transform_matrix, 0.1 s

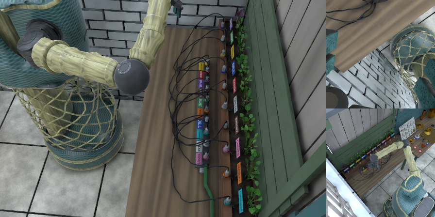R 588 2 345, -4 5 -100, -84 -54 0, 112. Base. Camera 649 -1117 1246, -3 57 -82, 100 6 0
matrix: 0.539 -0.841 -0.037 0.588 -0.840 -0.540 0.055 0.002 -0.066 0.001 -0.998 0.345; gripper: 0.112
base: 0.000 0.000 0.000

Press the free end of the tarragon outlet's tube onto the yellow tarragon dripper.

done
